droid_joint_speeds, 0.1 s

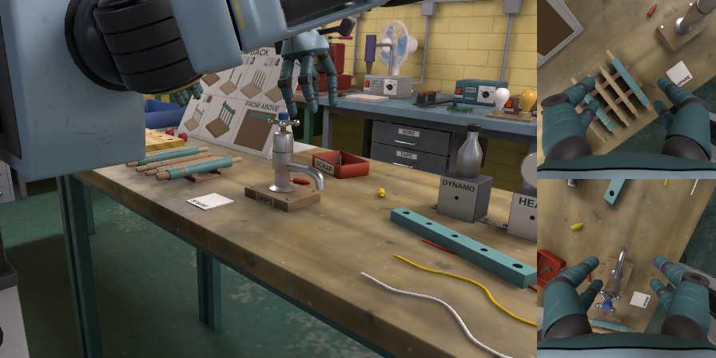R joints 111 35 -94 108 -79 101 56, 430 -126 1062, 7 -19 -98, -96 -29 -1, 70, tips 19 -43 131, 19 43 131, -19 43 131, -19 -43 131. L joints 94 79 -77 136 95 -78 110, 403 210 1049, 32 -25 -91, -62 -79 0, 81, tips 18 48 131, 19 -48 131, -19 -48 131, -19 48 131. Torso joints 685. Base. Camera -170 -652 1174, 65 69 -30, 73 -68 1

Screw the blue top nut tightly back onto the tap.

[-0.05, 0.99, 0.11, 0.89, -0.45, -0.29, -2.15, 0.37, 0.000, 0.000, 0.000, 0.000, 0.000, 0.000, 0.000, 0.000, 0.000, 0.000, 0.000, 0.000, 0.00, 0.00, 0.00, 0.00, 0.00, 0.00, 0.00, 0.28, 0.000, 0.000, 0.000, 0.000, 0.000, 0.000, 0.000, 0.000, 0.000, 0.000, 0.000, 0.000, 0.000, 0.000, 0.000, 0.00]
